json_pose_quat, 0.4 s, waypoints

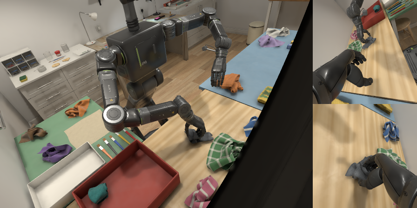R 418 -68 845, -15 -22 -96, 54 80 -26, 43, tips 15 18 125, 21 75 126, 4 75 126, -13 76 121, -28 78 109. L 347 245 968, 3 -7 -100, -37 92 -7, 62, tips 15 -8 124, 21 -85 125, 4 -85 125, -13 -86 122, -28 -88 110. Base. Camera 843 -561 1619, -63 44 -64, 68 72 -17
{"right": {"position": [0.418, -0.068, 0.845], "rotation": [0.037, -0.291, -0.947, 0.128], "gripper": 0.043, "thumb": [0.015, 0.018, 0.125], "index": [0.021, 0.075, 0.126], "middle": [0.004, 0.075, 0.126], "ring": [-0.013, 0.076, 0.121], "little": [-0.028, 0.078, 0.109]}, "left": {"position": [0.347, 0.245, 0.968], "rotation": [0.006, -0.191, 0.981, -0.036], "gripper": 0.062, "thumb": [0.015, -0.008, 0.124], "index": [0.021, -0.085, 0.125], "middle": [0.004, -0.085, 0.125], "ring": [-0.013, -0.086, 0.122], "little": [-0.028, -0.088, 0.110]}, "base": [0.000, 0.000, 0.000]}

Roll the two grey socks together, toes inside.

{"right": {"position": [0.421, -0.064, 0.852], "rotation": [0.075, -0.284, -0.922, 0.251], "thumb": [0.015, 0.019, 0.125], "index": [0.021, 0.074, 0.126], "middle": [0.004, 0.074, 0.126], "ring": [-0.013, 0.075, 0.121], "little": [-0.028, 0.077, 0.109]}}
